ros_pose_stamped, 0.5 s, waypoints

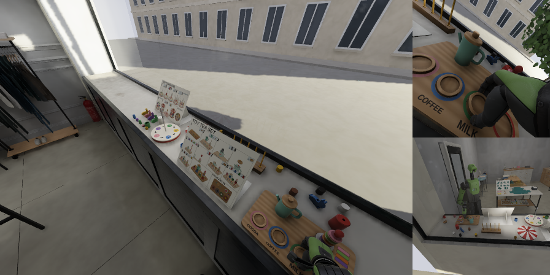R 353 -260 36, 0 0 -100, 92 -40 0, 52, tips 15 11 124, 24 78 125, 6 78 125, -10 43 56. Base. Camera 130 29 672, 73 26 -63, 34 -94 0
pose: {position: {x: 0.3525, y: -0.2597, z: 0.0360}, orientation: {x: 0.835, y: 0.550, z: 0.000, w: 0.002}}
gripper: {position: 0.0520}
thumb: {thumb_x: 0.0154, thumb_y: 0.0111, thumb_z: 0.1242}
index: {index_x: 0.0236, index_y: 0.0781, index_z: 0.1252}
middle: {middle_x: 0.0064, middle_y: 0.0781, middle_z: 0.1253}
ring: {ring_x: -0.0100, ring_y: 0.0432, ring_z: 0.0556}
base: {forward: 0.0000, left: 0.0000, turn_left: 0.000}

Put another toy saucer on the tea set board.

pose: {position: {x: 0.3526, y: -0.2597, z: 0.0363}, orientation: {x: 0.835, y: 0.550, z: 0.000, w: 0.002}}
gripper: {position: 0.0667}
thumb: {thumb_x: 0.0153, thumb_y: 0.0027, thumb_z: 0.1243}
index: {index_x: 0.0237, index_y: 0.0878, index_z: 0.1253}
middle: {middle_x: 0.0064, middle_y: 0.0886, middle_z: 0.1255}
ring: {ring_x: -0.0100, ring_y: 0.0422, ring_z: 0.0576}
